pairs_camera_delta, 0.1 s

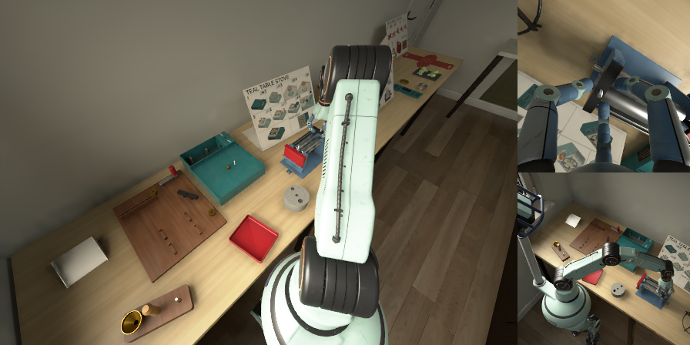R 280 -190 881, 10 58 81, -73 60 -33, 36, tips 0 -26 146, 23 13 147, -24 14 147. Base. Camera 700, 0 -63 -78

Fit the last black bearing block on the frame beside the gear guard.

position x=+0 y=-8 z=-9 grip=-1 thumb thumb_x=+0 thumb_y=+0 thumb_z=+0 index index_x=+0 index_y=+0 index_z=+0 middle middle_x=+1 middle_y=+0 middle_z=+0
